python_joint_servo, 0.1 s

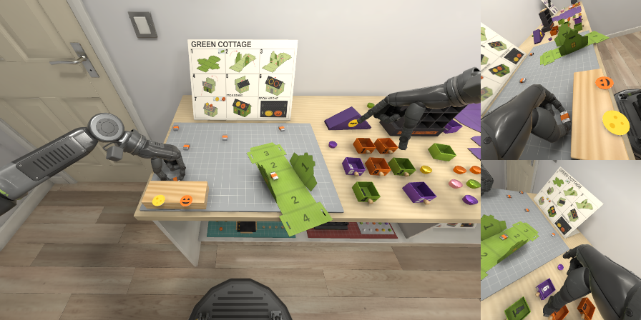R joints 86 76 -64 97 103 -72 -6, 473 -365 181, -7 13 -99, 87 49 0, 72, tips 15 -12 123, 15 106 124, 6 44 75, -10 40 66, -21 39 60. L joints 66 58 -65 99 107 -66 -29, 438 202 24, -25 -12 -96, -43 90 0, 13, tips 15 -26 124, 16 -63 125, 7 -43 71, -10 -40 63, -21 -39 57. Torso joints 256. Base. Head 0 45. Camera 109 -1 492, 65 0 -76, 0 -100 0
right.servo_j([1.505, 1.331, -1.123, 1.700, 1.797, -1.261, -0.105])
right.gripper.move(0.072)
right.move_thumb(0.015, -0.012, 0.123)
right.move_index(0.015, 0.106, 0.124)
right.move_middle(0.006, 0.044, 0.075)
right.move_ring(-0.010, 0.040, 0.066)
right.move_little(-0.021, 0.039, 0.060)
left.servo_j([1.148, 1.016, -1.141, 1.719, 1.864, -1.156, -0.498])
left.gripper.move(0.013)
left.move_thumb(0.015, -0.026, 0.124)
left.move_index(0.016, -0.063, 0.125)
left.move_middle(0.007, -0.043, 0.071)
left.move_ring(-0.010, -0.040, 0.063)
left.move_little(-0.021, -0.039, 0.057)
torso.move(0.256)
base.move(0.000, 0.000, 0.000)
head.move(-0.001, 0.787)

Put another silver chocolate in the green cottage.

right.move_thumb(0.015, -0.013, 0.124)
right.move_little(-0.021, 0.040, 0.059)
left.servo_j([1.177, 1.019, -1.126, 1.730, 1.875, -1.186, -0.472])
left.gripper.move(0.000)
left.move_thumb(0.015, -0.031, 0.123)
left.move_index(0.016, -0.059, 0.124)
left.move_middle(0.007, -0.043, 0.068)
left.move_ring(-0.010, -0.041, 0.060)
left.move_little(-0.021, -0.040, 0.055)
head.move(0.001, 0.786)
